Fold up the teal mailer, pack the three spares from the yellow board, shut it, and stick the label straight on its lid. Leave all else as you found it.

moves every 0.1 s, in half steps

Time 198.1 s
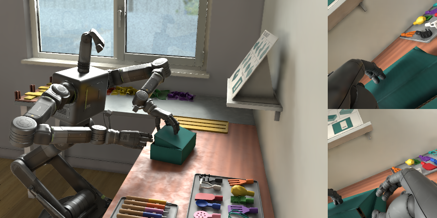C517 R487651615569539561572473436024t515527624i523566625m506566625r490540566l479539560e367628568 L513657651533593485415537537066t515495624i524414625m506413625r490460563l479461557e501593738

L494498506510500518500t500501500i500499500m500499500r500501500
L490496507514500528500r500501501
L489494508514500534500t500502500i500499500m500499500
L489498508513500533500t500501500i500499500m500500501e499492507
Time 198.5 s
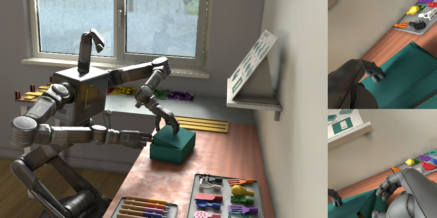C517 R487651615569539561572473436024t515527624i523566625m506566625r490540566l479539560e367628568 L511656652517598493410518539072t515497624i524410625m506408625r490460563l479461557e500592740

L490506507513500530500t500503500i500498500m500499500e500498503
L491518506511500526500t500508500i500491500m500494500r500500501l500500501e500504494
L493526504508500520500m500494500r500500502l500500502
L494522503506500514500m500495500
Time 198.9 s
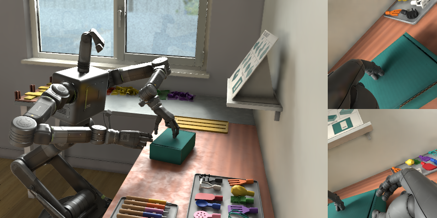C517 R487651615569539561572473436024t515527624i523566625m506566625r490540566l479539560e367628568 L509659653502600499408502540087t515505624i524402625m506402625r491460564l479461558e500592740

Li500499500m500496501r500500502l500500502
hold
L500508503m501497501
hold
R507498496t500497500i500503500m500503500 L500504503
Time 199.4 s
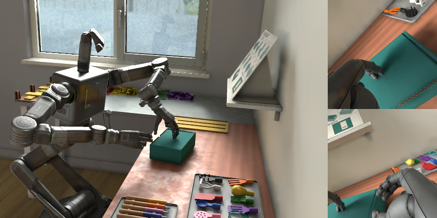C517 R487651615569539561572473436024t515527624i523566625m506566625r490540566l479539560e367628568 L508659653501600499408502540089t515505624i524402625m506401625r491460566l478461559e500592740

R531498469t500492500i500508500m500508500 L500486506
R561498440496500501500t500487500i500513500m500514500 L506464509501504504500m501498501
R582500430487500504500t500483500i500517500m500517500 L517448511501512501500m500501500
R589502437476502510500t500482500i500518500m500518500 L527450513500520500500m500502500
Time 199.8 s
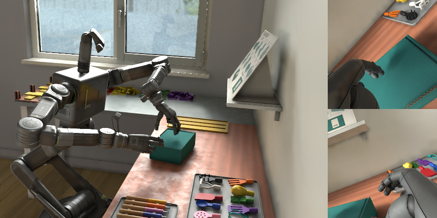C517 R499652604568543559573471438054t515513625i523582625m506582626r490540566l479539560e374628567 L511653654500600500410500544090t515505624i524402625m507400625r491460566l478461559e500590742

R584506457467502513500t500481500i500518500m500518500 L534466514500528500500m500502500
R579508469463502514500t501485500i500514500m500515500 L540480514499532501500
R575510476462502515500 L541492513499534501500m500501500
R572510476462502515500 L540494509500536500500e504512533
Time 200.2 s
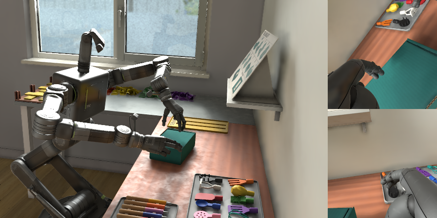C517 R515654597563562546576464445089t515495625i523599625m506599626r490540566l479539560e390620567 L518650657499600500422499562089t515505624i524402625m507401625r491460566l478461559e501592751

R569510476462504515500t500499500i500501500 L540494509499534499500e503510528
R569510479462504515500 L540492509499534499500
R571508481462502515500e595438536 L540494512500534500500
R572510479462502515500e596438546 L540494512500534500500
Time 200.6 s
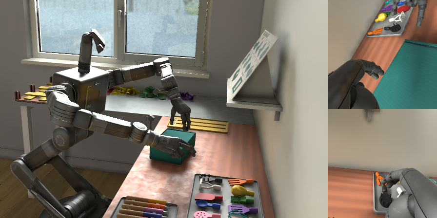C517 R527657592557576530578460453090t515494625i523599625m506600626r490540566l479539560e407608572 L525649658500600500436500577089t515505624i524402625m507401625r491460566l478461559e502594755

R572512479462502515500 L540494512500534500500
R572512479460504517500 L540496512499534499500
R572512479462504515500e596466571 L538494510499536499500
R572512479462502515500e592484575 L537494512500534500500
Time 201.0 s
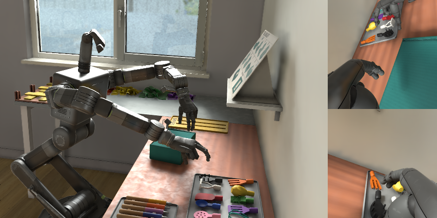C517 R543661585548588505583457463090t515495625i523599625m506600626r490540566l479539560e426599584 L534648660500600500459500591089t515505624i524402625m507401625r491460566l478461559e502599757

R571514481463502517500e591502581 L538494510500534500500
R567510482465502515500e584510585 L537494509500532500500
R541506490477502508500e556512560 L523496506500522500500
R516502499489500503500
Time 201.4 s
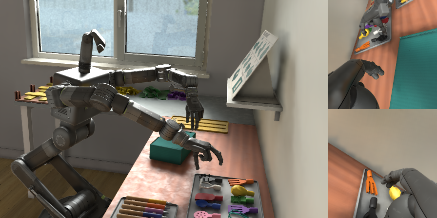C517 R554663582540591487586458471090t515495625i523599625m506600626r490540566l479539560e441599598 L541648661499600500475500597089t515505624i524402625m507401625r491460566l478461559e503603755

hold
hold
L499498501
hold
